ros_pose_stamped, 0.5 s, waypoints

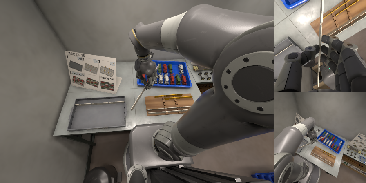R 393 59 262, -10 -16 -98, -55 -82 18, 0, tips 0 -12 176, 30 10 178, 0 10 178, -30 10 178. Base. Head -5 57. Camera 9 151 770, 54 -4 -84, -8 -100 0
pose: {position: {x: 0.3925, y: 0.0591, z: 0.2620}, orientation: {x: 0.952, y: -0.291, z: -0.023, w: 0.088}}
gripper: {position: 0.0000}
thumb: {thumb_x: 0.0000, thumb_y: -0.0122, thumb_z: 0.1755}
index: {index_x: 0.0303, index_y: 0.0097, index_z: 0.1780}
middle: {middle_x: 0.0000, middle_y: 0.0098, middle_z: 0.1780}
ring: {ring_x: -0.0303, ring_y: 0.0099, ring_z: 0.1779}
base: {forward: 0.0000, left: 0.0000, turn_left: 0.000}
head: {pan: -0.081, tilt: 1.001}

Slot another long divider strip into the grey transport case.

pose: {position: {x: 0.4122, y: 0.1779, z: 0.3320}, orientation: {x: 0.996, y: 0.014, z: 0.000, w: 0.085}}
thumb: {thumb_x: 0.0000, thumb_y: -0.0061, thumb_z: 0.1728}
index: {index_x: 0.0303, index_y: 0.0069, index_z: 0.1770}
middle: {middle_x: 0.0000, middle_y: 0.0068, middle_z: 0.1765}
ring: {ring_x: -0.0303, ring_y: 0.0068, ring_z: 0.1764}
base: {forward: 0.0000, left: 0.0000, turn_left: -0.001}
